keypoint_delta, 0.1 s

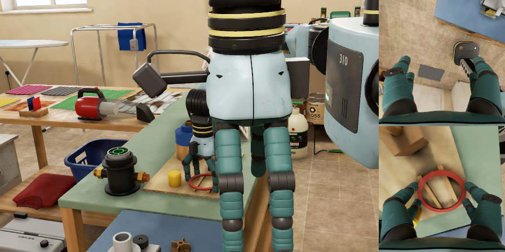R 18 524 1043, 0 100 0, 72 0 -70, 84, tips 19 -50 131, 19 50 132, -19 50 132, -19 -50 131. L 43 188 337, 0 100 0, 1 0 100, 112, tips 19 66 131, 19 -66 131, -19 -66 131, -19 66 131. Base. Camera 548, -2 33 94, 100 5 0

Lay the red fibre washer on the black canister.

R498487500511501490490501511t500508501i500487501m500486501r500513501 L500500500500500500500500500 B500500500
